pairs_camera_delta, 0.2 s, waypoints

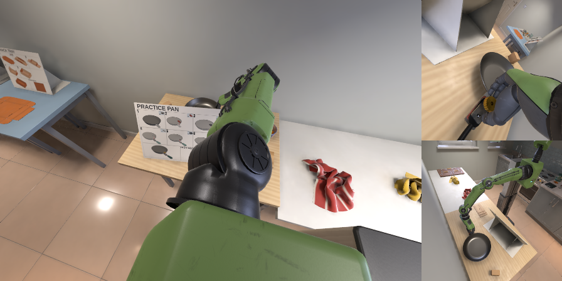R 91 -194 892, 8 40 91, -100 4 7, 43, tips 15 18 125, 24 76 126, 7 76 125, -10 40 66. Base. Head -74 56. Camera 700, 0 -56 -83

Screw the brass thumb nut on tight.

position x=+0 y=+0 z=-1 rotation rx=+9.7 ry=-12.0 rz=-14.9 grip=+1 thumb thumb_x=-1 thumb_y=+0 thumb_z=+0 index index_x=+0 index_y=+1 index_z=+0 middle middle_x=+0 middle_y=+0 middle_z=+0 ring ring_x=+0 ring_y=+1 ring_z=-1 | base forward=+0 left=+0 turn_left=+0.0
